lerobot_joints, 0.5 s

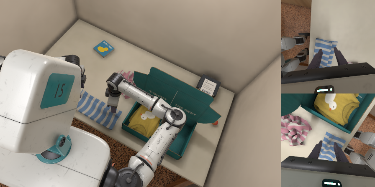R joints 80 21 -91 97 80 -86 -24, 434 -47 96, 0 0 -100, -99 -17 0, 50. L joints 77 39 -87 103 79 -87 -17, 448 162 96, 0 0 -100, 99 16 0, 51. Torso joints 405. Base. Camera -27 -229 1179, 47 6 -88, 32 -94 11
{"right_j1.pos": 80.0, "right_j2.pos": 21.0, "right_j3.pos": -91.2, "right_j4.pos": 96.6, "right_j5.pos": 80.1, "right_j6.pos": -86.1, "right_j7.pos": -23.5, "right_grip.pos": 39, "left_j1.pos": 77.2, "left_j2.pos": 39.0, "left_j3.pos": -87.3, "left_j4.pos": 102.7, "left_j5.pos": 79.1, "left_j6.pos": -87.1, "left_j7.pos": -16.9, "left_grip.pos": 39, "t1.pos": 405.0, "forward.pos": 0.0, "left.pos": 0.0, "turn_left.pos": 0.0}

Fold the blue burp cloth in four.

{"right_j1.pos": 75.3, "right_j2.pos": 21.7, "right_j3.pos": -92.9, "right_j4.pos": 104.7, "right_j5.pos": 74.7, "right_j6.pos": -85.6, "right_j7.pos": 1.2, "right_grip.pos": 36, "left_j1.pos": 74.1, "left_j2.pos": 42.0, "left_j3.pos": -89.9, "left_j4.pos": 108.1, "left_j5.pos": 75.5, "left_j6.pos": -83.8, "left_j7.pos": -30.5, "left_grip.pos": 36, "t1.pos": 405.0, "forward.pos": 0.0, "left.pos": 0.1, "turn_left.pos": 0.0}
